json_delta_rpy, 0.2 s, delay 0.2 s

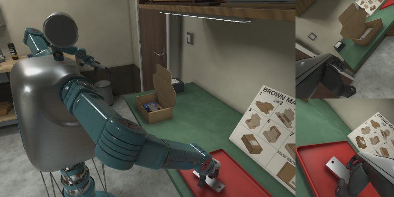R 381 -551 860, 0 0 -100, 100 4 0, 21, tips 17 21 107, 17 71 107, 6 43 66. L 388 382 1004, 5 -2 -100, -90 42 -5, 60, tips 15 -10 124, 21 -84 125, 4 -85 125. Base. Camera -89 -862 1496, 50 74 -46, 81 -58 -5

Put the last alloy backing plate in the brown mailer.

{"right": {"position": {"x": 9.8, "y": 39.9, "z": 14.1}, "rotation": {"roll": 0.0, "pitch": 0.0, "yaw": -1.8}, "grip": 0.07}}
